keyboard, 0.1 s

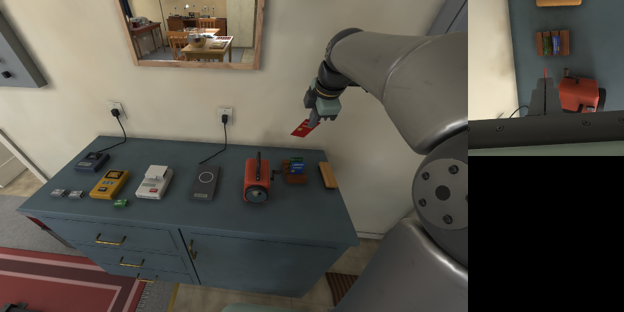R 237 300 496, 5 94 34, 0 34 -94, 0. Base. Head 6 41. Camera 1428, 0 66 75, 100 0 0

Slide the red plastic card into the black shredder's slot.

H 0.5 0.2
